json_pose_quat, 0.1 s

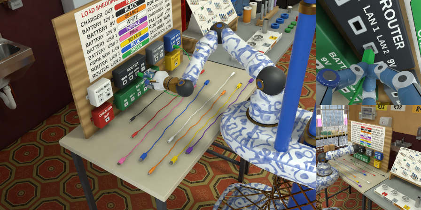R 593 120 180, 97 -18 -17, -5 -81 58, 0, tips 0 -7 147, 2 2 146, -9 6 148. Base. Camera -273 1089 975, 52 -61 -60, -80 -60 -8
{"arm": {"position": [0.593, 0.120, 0.180], "rotation": [0.256, 0.744, 0.170, 0.593], "gripper": 0.000, "thumb": [0.000, -0.007, 0.147], "index": [0.002, 0.002, 0.146], "middle": [-0.009, 0.006, 0.148]}, "base": [0.000, 0.000, 0.000]}

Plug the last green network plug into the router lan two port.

{"arm": {"position": [0.600, 0.121, 0.180], "rotation": [0.257, 0.744, 0.171, 0.593], "thumb": [0.000, 0.000, 0.143], "index": [-0.004, -0.002, 0.142], "middle": [0.001, 0.000, 0.142]}}
